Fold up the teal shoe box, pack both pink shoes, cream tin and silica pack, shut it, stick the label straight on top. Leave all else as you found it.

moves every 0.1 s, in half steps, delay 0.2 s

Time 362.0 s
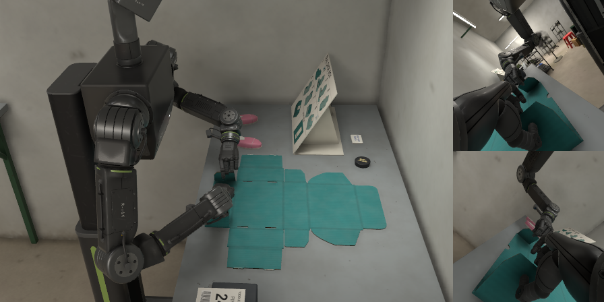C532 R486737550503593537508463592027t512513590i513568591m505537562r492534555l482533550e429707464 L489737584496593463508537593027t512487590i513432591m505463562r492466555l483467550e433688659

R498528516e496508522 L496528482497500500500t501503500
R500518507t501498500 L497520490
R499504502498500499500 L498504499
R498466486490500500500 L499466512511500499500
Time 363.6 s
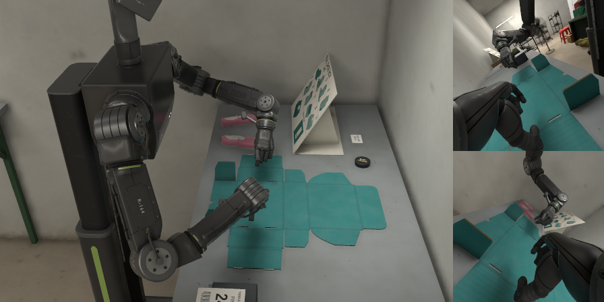C532 R513729532502598519514481597030t513510591i513568591m505537562r492534555l482533550e451701457 L518732597480597486502514599030t513490591i513432591m505463562r492466555l483467550e463683661

R595550449493508500500 L607544534505494481500e572482469
R592554449493508500500 L598542537503488470500e544490478
R585554452493506500500 L582536535502486464500
R556538467 L552524525502488471500
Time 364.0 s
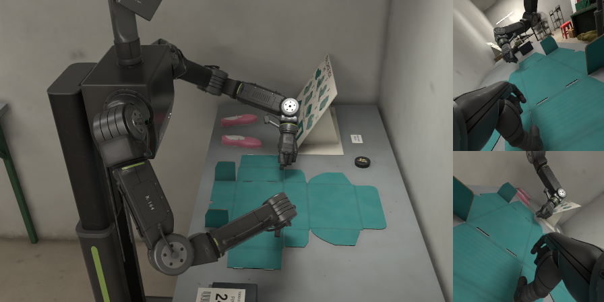C532 R530738522502599515518485597030t513510591i513568591m505537562r492534555l482533550e461699459 L538740603485598487501513599030t513490591i513432591m505463562r492466555l483467550e479680654

R527518485
hold
hold
hold
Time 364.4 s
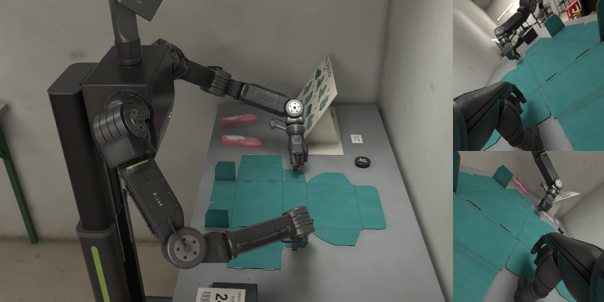C532 R540744517502599513520487597030t513510591i513568591m505537562r492534555l482533550e468698463 L548744607499599488497512599030t513490591i513432591m505463562r492466555l483467550e482680652

hold
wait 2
L498498496
hold
hold
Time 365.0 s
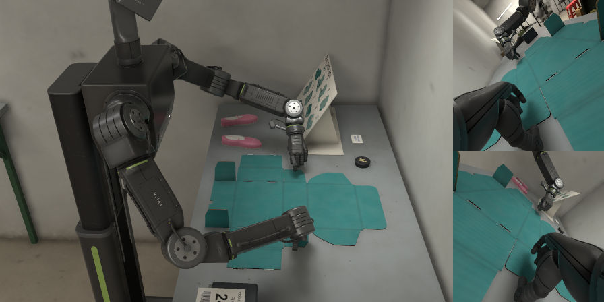C532 R540744517502599512520488597030t513510591i513568591m505537562r492534555l482533550e468698463 L548744607500599488496512599030t513490591i513432591m505463562r492466555l483467550e482680653

hold
R499512502 L497510498
R498522503 L496522495
R498524506 L496524492
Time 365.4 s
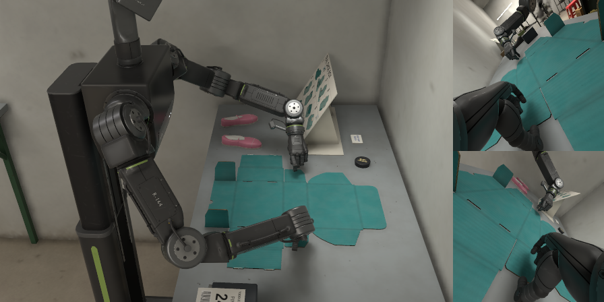C532 R540744517502599512520488597030t513510591i513568591m505537562r492534555l482533550e468698463 L548744607500599488497512599030t513490591i513432591m505463562r492466555l483467550e482681652

R498518506 L496518492
R498510509 L497510488
R499502514 L497504485
R501502516 L498502483
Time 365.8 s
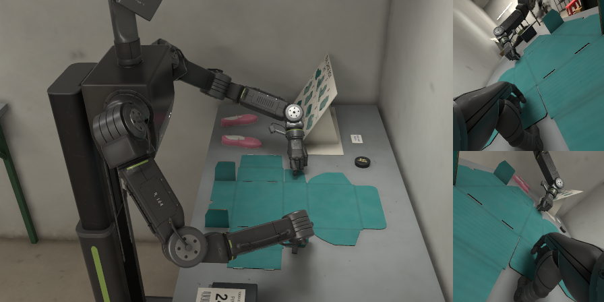C532 R540748518502599512520488597030t513510591i513568591m505537562r492534555l482533550e468699465 L548748606500599488496512599029t513490591i513432591m505463562r492466555l483467550e482682651

R500502513 L498502486
R500498510 L497498490
R500496507t500502499 L497494490
R504492498 L504490485t500498499
